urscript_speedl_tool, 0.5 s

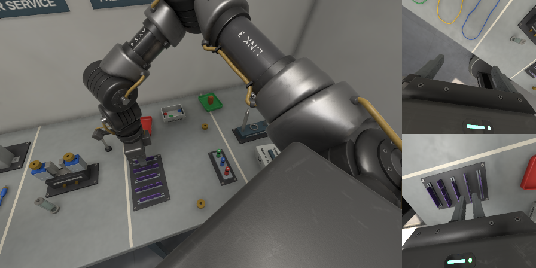R -190 506 320, 0 100 0, -31 0 95, 16. L -568 340 -4, 0 100 0, 77 0 64, 110. Base. Head -40 50. Camera 583, 0 76 64, 100 0 0

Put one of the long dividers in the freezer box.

speedl(in_tool([0.002, -0.002, 0.038, 0.00, 0.00, -0.01]), a=5) # right
rq_move(218) # right
speedl(in_tool([0.000, 0.000, 0.000, 0.00, 0.00, 0.00]), a=5) # left
rq_move(0) # left
set_base([0.000, 0.000, 0.000])
set_head([0.00, 0.00])
